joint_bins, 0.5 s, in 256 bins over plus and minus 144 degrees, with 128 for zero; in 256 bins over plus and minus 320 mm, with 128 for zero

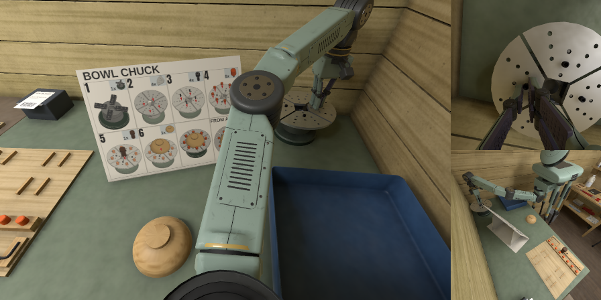R joints 6 106 85 44 82 106 122, 804 -322 974, -1 0 -100, -11 99 0, 8. Torso joints 599. Base. Head -2 45. Camera 237 -3 1332, 71 -2 -71, -3 -100 0

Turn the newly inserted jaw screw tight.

128 128 128 128 129 128 150 48 128 128 128 128 128 128
